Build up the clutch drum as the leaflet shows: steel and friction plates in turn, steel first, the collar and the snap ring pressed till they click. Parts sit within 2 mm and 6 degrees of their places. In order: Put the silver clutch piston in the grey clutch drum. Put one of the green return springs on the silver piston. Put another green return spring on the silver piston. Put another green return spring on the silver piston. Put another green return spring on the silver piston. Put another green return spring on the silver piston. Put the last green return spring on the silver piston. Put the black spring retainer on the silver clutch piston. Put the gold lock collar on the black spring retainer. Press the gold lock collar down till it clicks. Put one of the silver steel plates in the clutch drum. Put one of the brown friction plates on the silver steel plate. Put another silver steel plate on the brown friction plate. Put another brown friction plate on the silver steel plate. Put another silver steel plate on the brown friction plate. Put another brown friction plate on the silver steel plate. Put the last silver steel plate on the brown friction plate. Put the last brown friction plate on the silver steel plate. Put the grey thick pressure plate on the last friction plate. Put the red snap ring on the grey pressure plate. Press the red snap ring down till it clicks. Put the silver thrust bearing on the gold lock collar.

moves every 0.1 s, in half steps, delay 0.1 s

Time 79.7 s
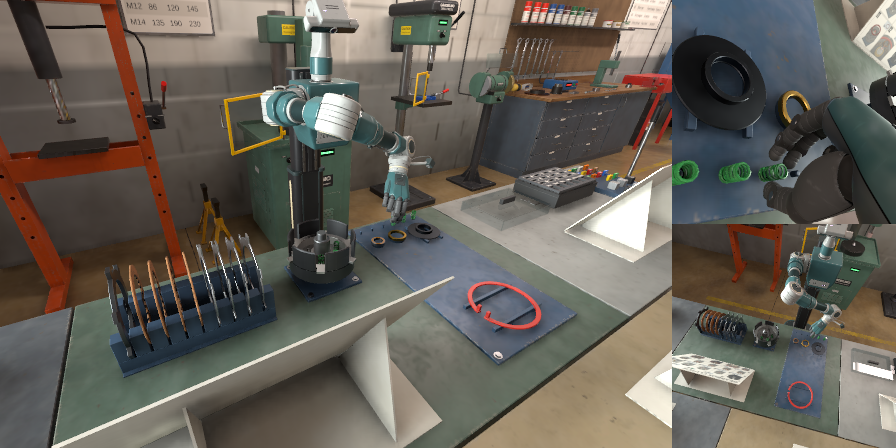C530 R550626483483599500501500400016t515532624i524562625m506564625r490541566l478539560e503544458

Rt500504500i500495500m500496500
Rt500504500i500495500m500496500
Rt500505500i500495500m500495500
Rt500501500i499499500m500499500
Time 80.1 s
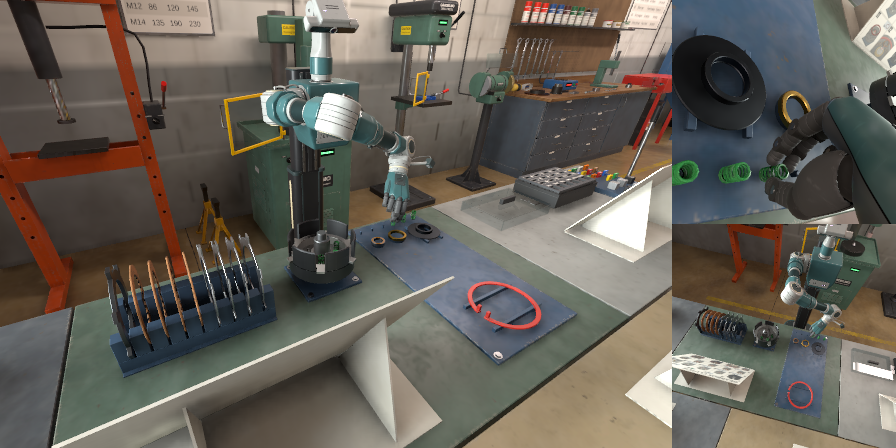C530 R550626483483599500501500400008t515535625i524557626m506559625r490541566l478539560e503544458

Rt501506498i499498499m500499499r500500499l501500499
Rt501511496i499496498m500497498r500500497l501500497
Rt501512496i499495498m500495498
Rm500495497r500500497
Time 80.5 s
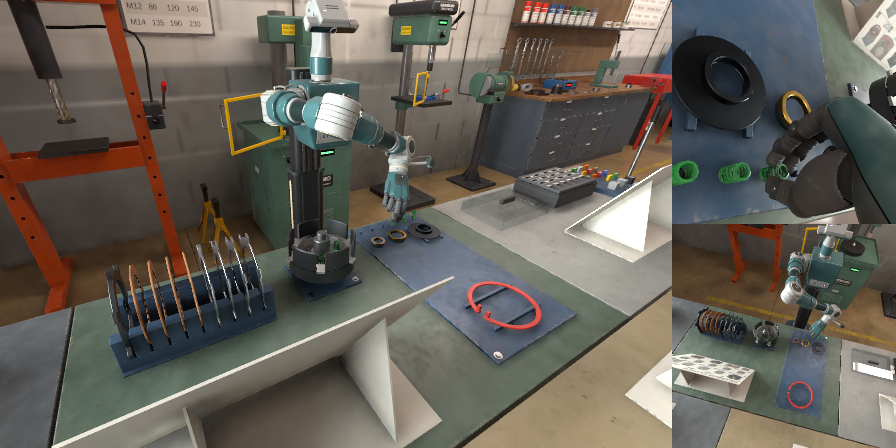C530 R550626483483599500501500400006t515537624i524557626m506559625r490541564l479539558e503544458

Ri498493498m500493498r500500497l501501497
hold
Rm499494498r500500497
Rt501511496r500501497l500500498
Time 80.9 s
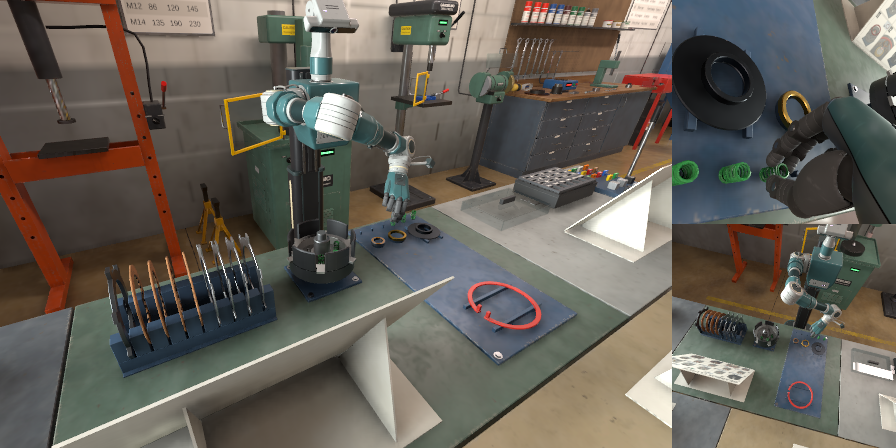C530 R550626483483599500501500400005t515537624i524556626m506558626r490541561l479540554e503544458

hold
R500496500r500501497l500500498
R498478501
R495460495
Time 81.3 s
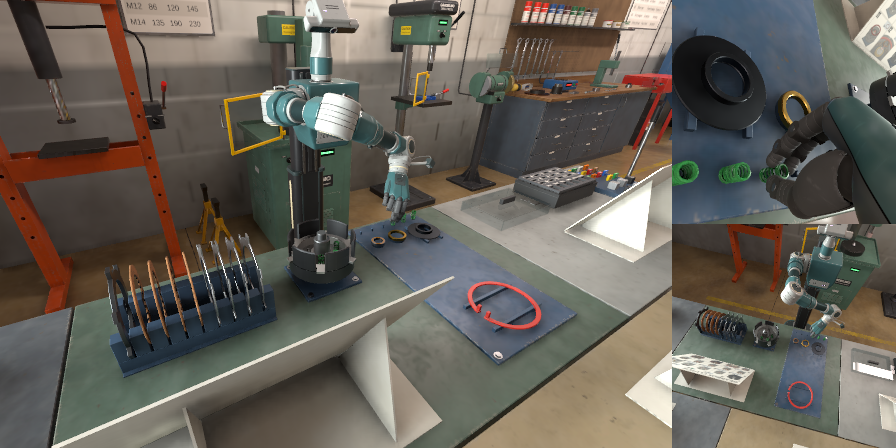C530 R550626483483599500501500400005t515537624i524556626m506558625r490541558l479540553e503543457

R477450477500496500500r500501498l500501499
R459450455500490500500
R442450437500488500500
R436450430500486500500
